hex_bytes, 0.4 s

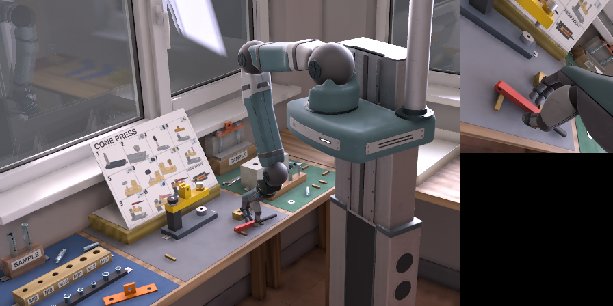R 24 1044 1875, 0 100 -1, -53 0 85, 26, tips 15 28 124, 24 69 125, 6 68 125. Base. Camera 1070, -2 39 92, 100 5 0

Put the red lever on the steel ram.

805804806800800800C497FE8287FD8007CB7FF7FF7D27FF800800800
